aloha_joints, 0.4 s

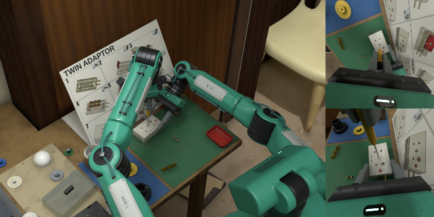R joints 76 6 -69 26 -63 89 -95, 761 -19 30, -28 73 -62, 93 36 0, 57. L joints 88 2 -71 49 75 -102 122, 750 8 140, 0 0 -100, 98 -22 0, 13. Torso joints 530. Camera -382 518 1493, 60 -30 -74, -43 -90 2
[1.530, 0.043, -1.243, 0.850, 1.315, -1.778, 2.125, 0.12, 1.327, 0.098, -1.197, 0.452, -1.092, 1.560, -1.655, 0.52, 0.530]

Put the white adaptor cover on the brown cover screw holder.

[1.514, 0.039, -1.206, 0.857, 1.276, -1.797, 2.880, 0.00, 1.326, 0.099, -1.196, 0.453, -1.092, 1.559, -1.656, 0.43, 0.530]
